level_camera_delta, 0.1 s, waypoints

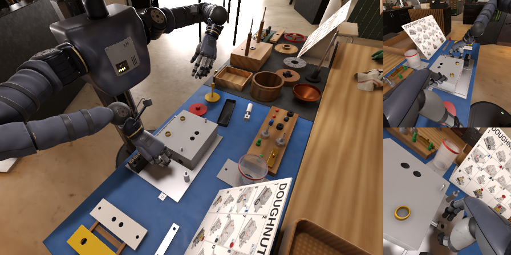R -145 566 357, 2 100 3, 83 0 -56, 33, tips 15 23 124, 24 71 125, 7 71 125, -10 40 63, -21 38 57. L -12 405 707, -54 84 -5, -9 0 100, 96, tips 15 10 124, 21 -102 125, 4 -104 125, -12 -104 122, -28 -102 103. Base. Camera 625, -4 75 66, 100 5 0

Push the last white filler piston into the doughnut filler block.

R500460500500500501501t500500500i500499500m500500500r500500503l500500500 L488500524500504504500t500500500i500499500m500500500 B500500500
